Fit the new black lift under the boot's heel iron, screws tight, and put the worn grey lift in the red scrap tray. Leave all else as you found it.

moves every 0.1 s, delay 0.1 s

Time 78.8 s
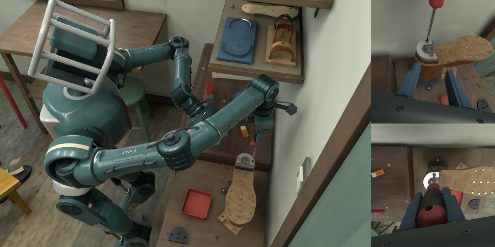C549 R560707414509600501511500401032e495668372 L535728428567557452442500419041e494704529

R499501501499439501500
R499501501499439501500
R499501501499439501500
R499501501498439501500
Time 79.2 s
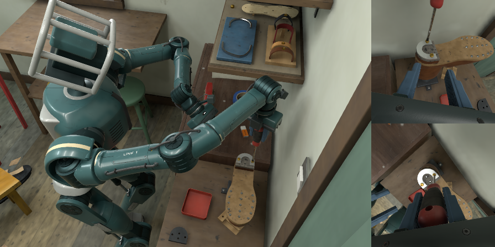C549 R560707414506600504584497446032e496670372 L535728428567557452442500419041e494704529

R499501501498440501500
R499501500498440502500
R499501500499439502500
R499501500499439501500
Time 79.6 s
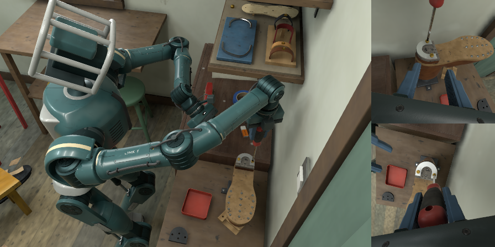C549 R560707414501600503595498530032e496671376 L535728428567557452442500418041e494704529

R499501499498439501500
R500501500498439501500
R500500499498443501500
R500496500499464501500
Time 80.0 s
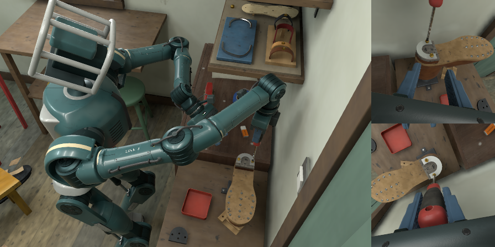C549 R559707414499600500546500589032e497672379 L535728428567557452442500419041e494704529

R500492500500490501500
R500492500501522500500
R500497500501547499500
R500500500502559499500
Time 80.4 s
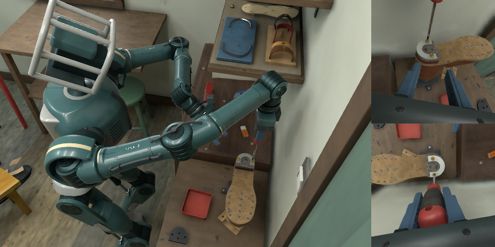C549 R559705414498600499518501598032e496671382 L535728428567557452442500419041e494704529

R500500501502560499500
R501500501502560499500
R501499501502560499500e499495491
R501500500502561500500
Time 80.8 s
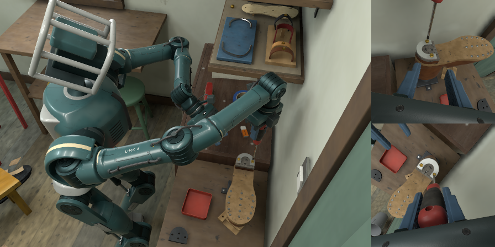C549 R559705414500600503587498550032e496671378 L535728428567557452442500419041e494704529

R501499500502561500500
R501499500502561499500
R500500500502561499500
R500500499502560499500
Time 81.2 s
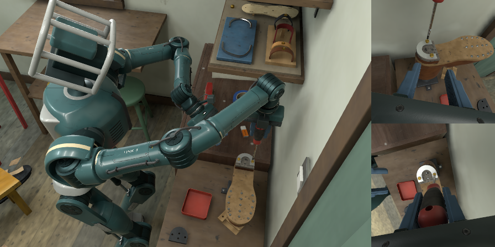C549 R560705414504600505593498464032e496669374 L535728428567557452442500419041e494704529

R501500499502560499500
R500499500502561499500
R500499500502561500500
R500499499502560500500
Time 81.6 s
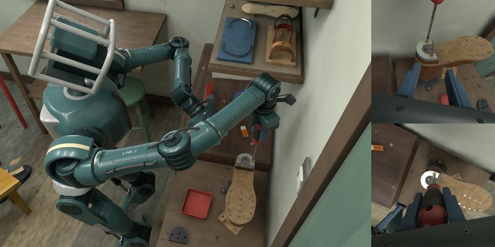C549 R560705414509600502531499405032e495668372 L535728428567557452442500419041e494704529

R500500499501561500500
R500500499501561499500e498494507
R500500499502561499500
R499500499502561499500
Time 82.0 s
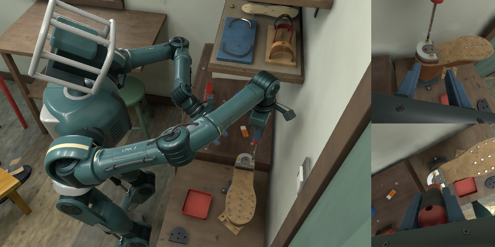C549 R560705414508600497446502416032e494666375 L535728428567557452442500418041e494704529

R499500499502561499500
R500499500502560499500
R499499500502556500500
R499500500501536500500
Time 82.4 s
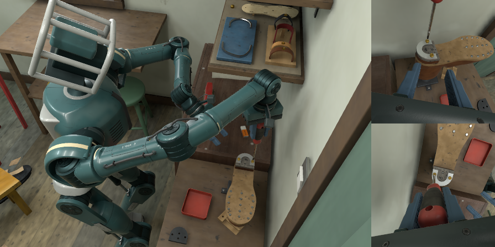C549 R560705413506600495402505479032e494665378 L535728428567557452442500419041e494704529

hold
R500500500500502500500
hold
R500501500
R500505500
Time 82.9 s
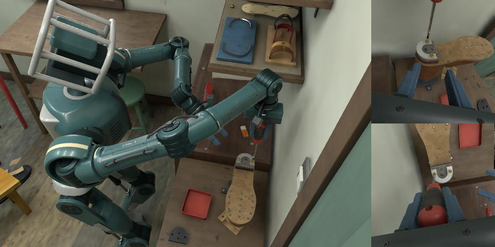C549 R560705413504600494402505522032e494666380 L535728428567557452442500419041e494704529

R500508500500496500500
R500506500499476500500
R501502500498454500500
R501501500498443501500
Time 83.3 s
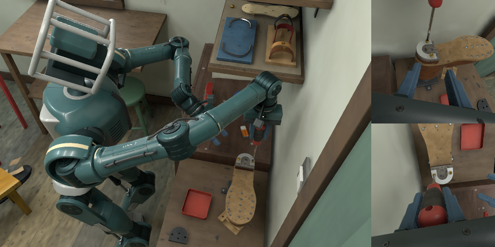C549 R560707413504600494400505508032e495666378 L535728428567557452442500419041e494704529

R501501500498441501500
R501501501498440501500
R501501501498440501500
R500501501499441501500
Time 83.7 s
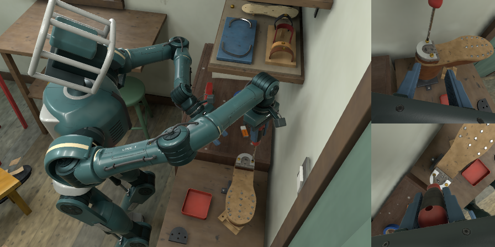C549 R560707414508600496422504438032e495667375 L535728428567557452442500419041e494704529

R500502501499441501500
R500502501499440501500
R500502501498440501500
R500502501498441501500
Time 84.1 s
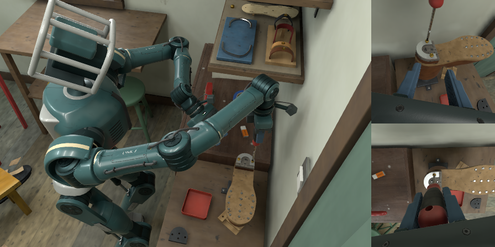C549 R560707414509600501508500400032e495668372 L535728428567557452442500419041e494704529

R499502501499441501500
R499502500499440501500
R499501500498440501500
R500501501498440501500
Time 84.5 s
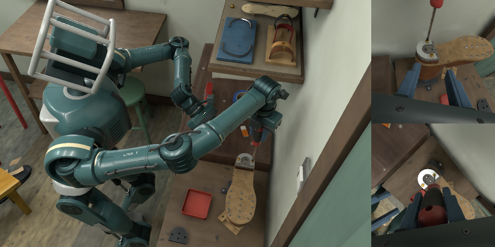C549 R560707414506600504581497441032e496670372 L535728428567557452442500419041e494704529

R500501501498440501500
R499501500498441501500
R499501500498441501500
R499501500498441501500
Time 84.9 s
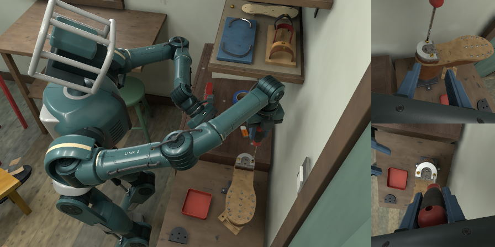C549 R560707414502600504597497525032e497672375 L535728428567557452442500418041e494704529

R499501499498440501500
R500501499498440501500
R500501499498440501500
R500501500498441501500
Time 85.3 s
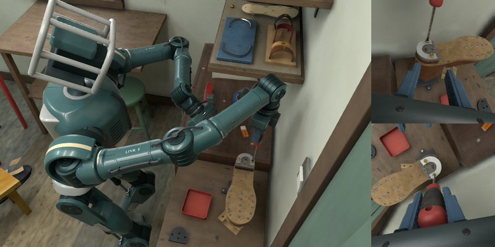C549 R559707414499600501543500590032e497672379 L535728428567557452442500419041e494704529

R500500499498444501500
R500496500498464501500
R500491500
R500487500500498500500
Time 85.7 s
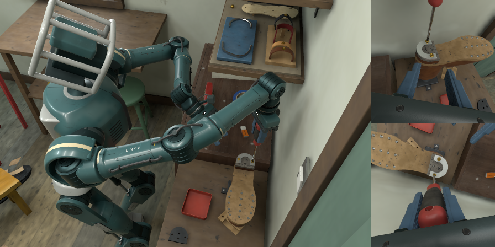C549 R559706414499600497472503596032e497672381 L535728428567557452442500419041e494704529

R500488500
R500493500
hold
hold
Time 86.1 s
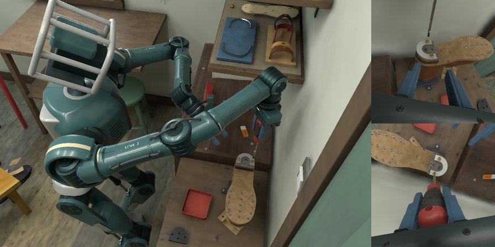C549 R559702414499600497470503595032e496670384 L535728428567557452442500419041e494704529

hold
R499496499500502499500 L503501499502504500538
R497492496500505499500 L507503498504509501500
R492489489501512498500 L512505498506515503500e498485506
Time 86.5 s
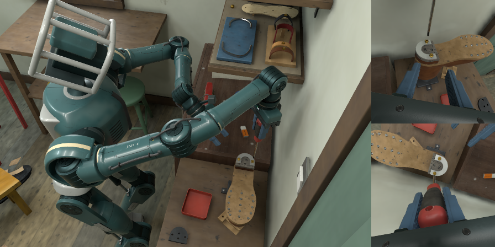C549 R559701413499600496472503596032e496670384 L536728428565558451439501421047e494703529

R485489482502520496500e496490450 L515506497508521505500e499483504
R478492473504529494500e491490433 L518505496508525504500e501485500
R473494468505535494500 L518505495507526504500
R470496466506539494500 L519506496506527503500
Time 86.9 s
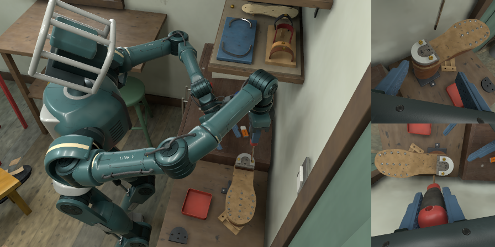C549 R552697405506600499505501600032e493666365 L542731427544568441418504443079e494697530

R470495465507541494500 L519505496505528503500
R470496464509541495500 L519505497503529502500
R470495464510540495500 L518505496502530502500
R470496464510540496500 L518505497500529502500
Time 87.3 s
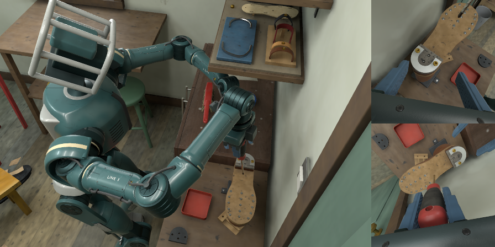C549 R539696390516599504558487580032e483666340 L551733425515573433402503481079e498699523

R470496465511540496500 L517504497499528502500
R470496465512540496500e461506459 L514503499499522501500
R470496465513539497500e459508463 L510502499499514500500
R470495466514538498500e459511467 L506501500499507499500
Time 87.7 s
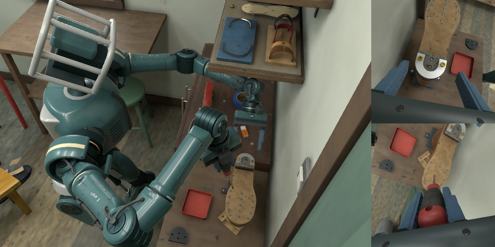C549 R526694376527596508591472532032e468669321 L557735424488572432401500517079e502702506

R473496468514536498500
R479497475511528498500
R486498483507519499500
R493498491504510500500
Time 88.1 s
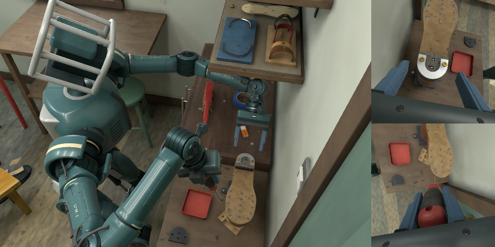C549 R516693365534593511593467486032e452674309 L558735424486572432402500521079e503702502

hold
R500500500
hold
hold
L499502498
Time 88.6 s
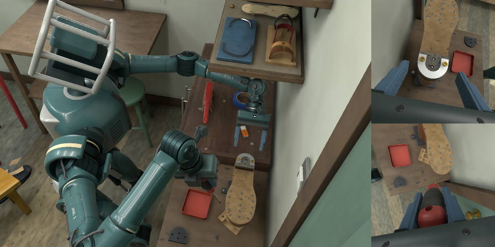C549 R514692362535593512592468477032e449675307 L558735424486572432402500521079e503702502

L499505495
L498510490
L497514487
L496515486
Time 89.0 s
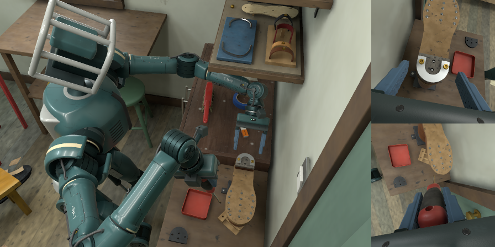C549 R514693362535593512592468477032e449675307 L557738421486572432402501521079e503703501

L497513487
L498510489
L498509492
L499507495
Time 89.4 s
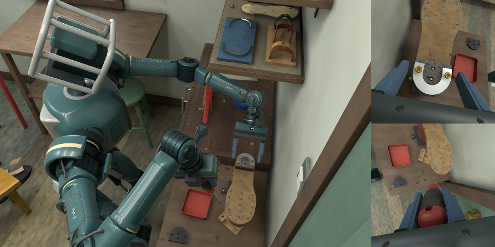C549 R514693362535593512592468477032e449675307 L556743416486572432402500521079e503706497

L499505496
hold
hold
hold
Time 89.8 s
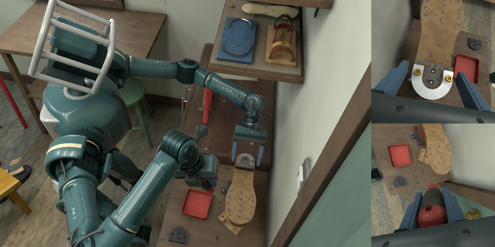C549 R514693362535593512592468477032e449675307 L555745414486572432402500521079e503707496

L500500500500500500460
L500500500500500500460
L500500500500500500460
L500500500500500500460
L500500500500500500490
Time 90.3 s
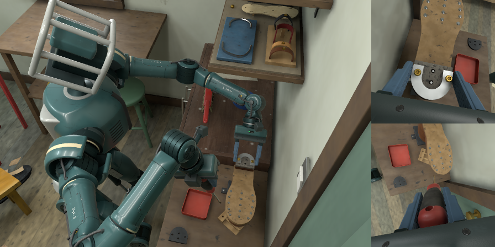C549 R514693362535593512592468477032e449675307 L555745414486572432402500521065e503707496

L500500500500500500490
L500500500500500500490
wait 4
L500498500
L500497500
L500496500
L500497500
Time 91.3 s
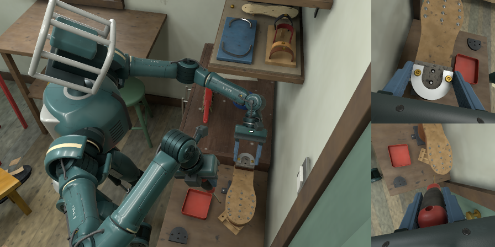C549 R514693362535593512592468477032e449675307 L555744414486572432402500521066e503707496

L500498500
hold
L500499500
L500498500
L500498500
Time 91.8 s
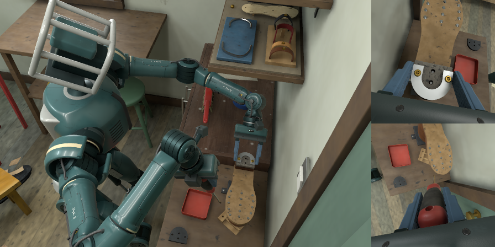C549 R514693362535593512592468477032e449675307 L555743414486572432402500521066e503706496

hold
L500499500
L500498500
L500497500
L500497500
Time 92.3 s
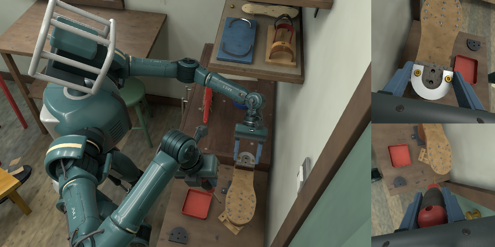C549 R514693362535593512592468477032e449675307 L556742414486572432402500521066e503706496

hold
hold
hold
L500497500
L498494500
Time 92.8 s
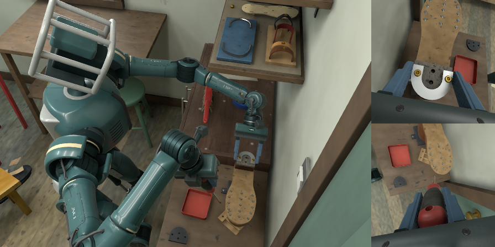C549 R514693362535593512592468477032e449675307 L556742414486572432402500521066e503705496

L492490499500498500500
L485489499501496500500
L473491499501493500500
L462496499501491500500
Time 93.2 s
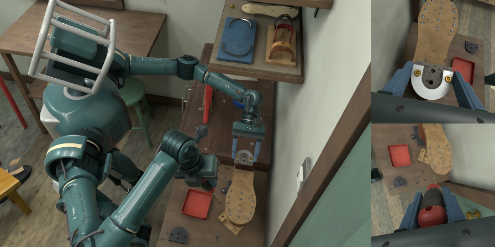C549 R514693362535593512592468477032e449675307 L552738414488573432402500518066e503704501

L456501499500489501500
L455505497500489501500
L456510496501488500500
L458515495501487500500
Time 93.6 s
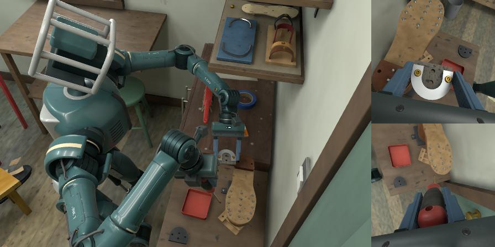C549 R514693362535593512592468477032e449675307 L538738414497573432400500504066e500703516

L461523494500486501500
L466531493500486501500
L473537491499486501500
L479540490499487500500
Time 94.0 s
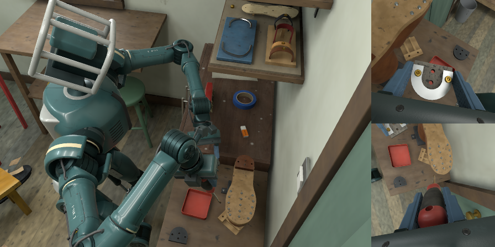C549 R514693362535593512592468477032e449675307 L519748411513574434402501482066e498703521

L485543490498487500500
L490544491498488500500
L493543491498489499500
L495540492499490499500
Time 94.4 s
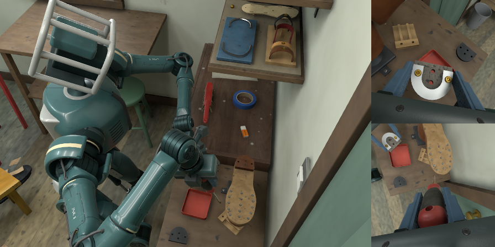C549 R514693362535593512592468477032e449675307 L512766407524572435406500465066e497717517

L497531494499492499500e490529490
L499520496499495500500
L499509498
L500503500500499500500
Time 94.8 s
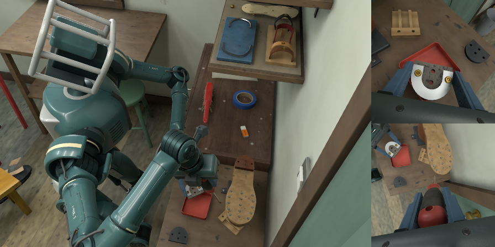C549 R514692362535593512592468477032e449675307 L510780404532571437411500454066e492730513

hold
hold
L502502497
L504506494
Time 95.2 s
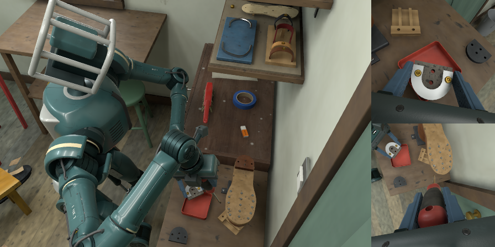C549 R514693362535593512592468477032e449675307 L510781404533571438412500453066e492731512

L506511490500499500500
L507515488
L506517490499499501500
L504518493
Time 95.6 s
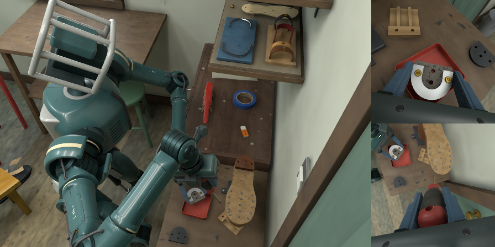C549 R514693362535593512592468477032e449675307 L513785401534571438412500453066e492734508

L503516497
L501513499
L500509500
L500505500e501499498
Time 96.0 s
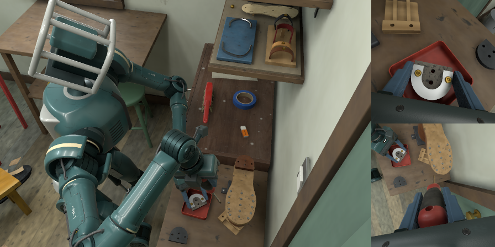C549 R514693362535593512592468477032e449675307 L514792399533571438412499452066e490737506

hold
hold
hold
L500500500500500500510
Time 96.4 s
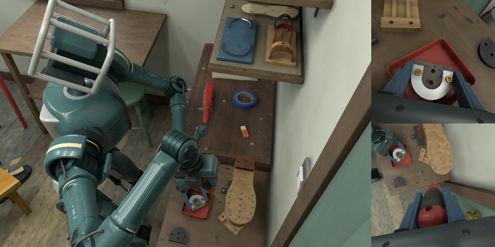C549 R514693362535593512592468477032e449675307 L514794399533571438412499452066e490737505

L500500500500500500505
hold
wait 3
L500498500
L500495500500499499500
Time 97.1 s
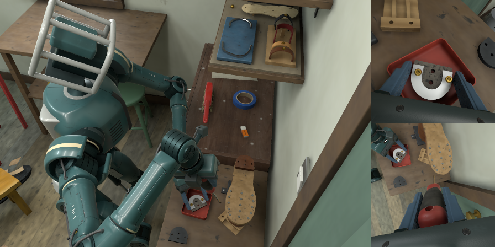C549 R514693362535593512592468477032e449675307 L514794399533571438412499452071e490737505

L500494500
hold
hold
hold
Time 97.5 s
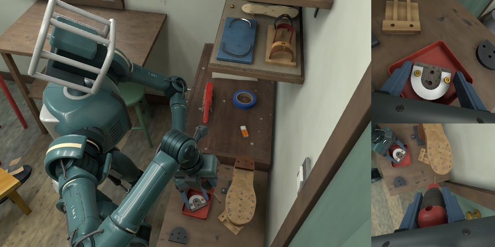C549 R514693362535593512592468477032e449675307 L514792399534570438413500451071e490737505

L500501501
L501501501
hold
L500501500
hold
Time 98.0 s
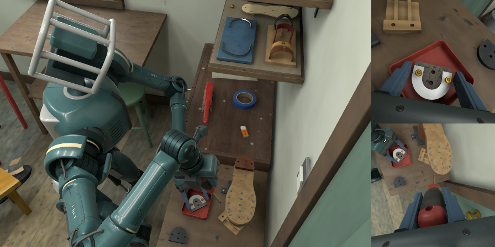C549 R514693362535593512592468477032e449675307 L514792399534570438413500451071e490737506

hold
L500500500500500500460
L500500500500500500460
L500500500500500500460
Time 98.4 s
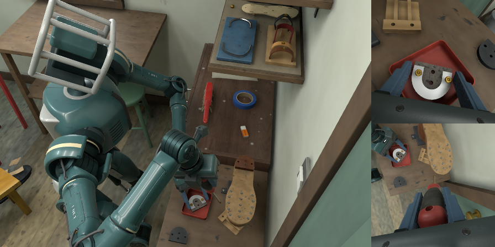C549 R514693362535593512592468477032e449675307 L514792399534570438413500451066e490737506

L500500500500500500490
L500500500500500500490
L500500500501500500490
hold
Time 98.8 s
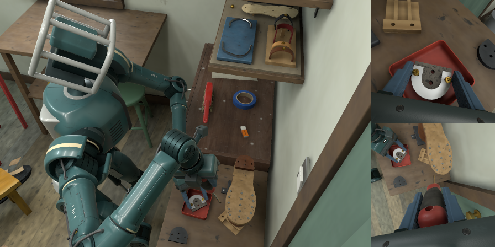C549 R514693362535593512592468477032e449675307 L514792399534571438413500451065e490737506

L500500500500500500500
hold
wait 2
L500498500
L500497500
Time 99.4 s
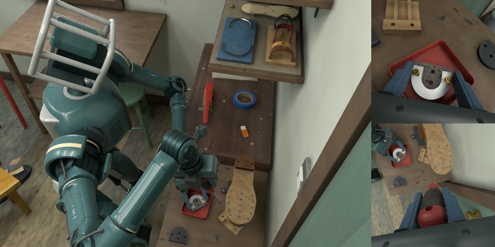C549 R514693362535593512592468477032e449675307 L514792399534571438413500451065e490737505

L500495500
L500495500
L500495500
L500496500
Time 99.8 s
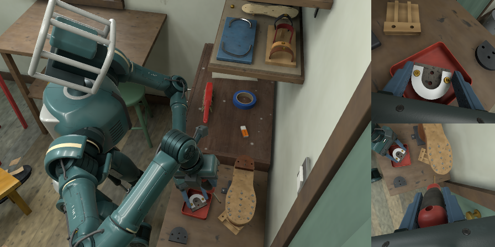C549 R514693362535593512592468477032e449675307 L514791399534571438413500451065e491737506

L500497500
hold
hold
hold
L500496500500501500500
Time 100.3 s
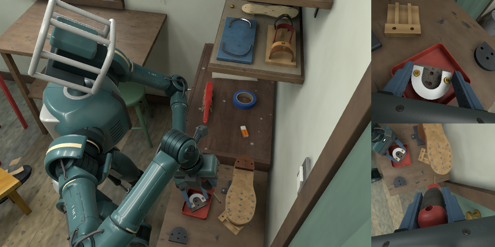C549 R514693362535593512592468477032e449675307 L514790399534571438413500451065e491736506

L498491498500503500500
L493484491501509500500
L487479483502516501500
L479481474502524501500
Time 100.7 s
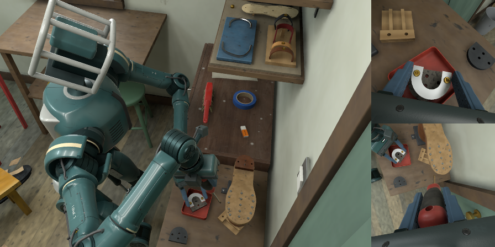C549 R514692362535593512592468477032e449675307 L512785396529571436409500459065e493733505

L474487469502530501500e521459470
L474496470500531501500e517462466
L477502473499528500500e509476467
L481506477498523500500e501496474
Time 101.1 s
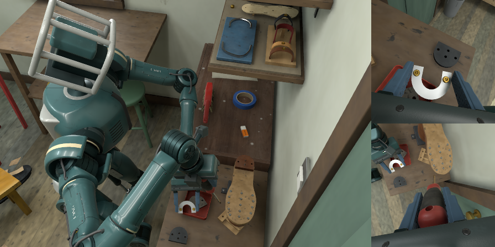C549 R514693362535593512592468477032e449675307 L502781384500573431400499500065e501717494

L485507482497518500500e496511482
L491505489498512500500
L496502495499505500500
hold
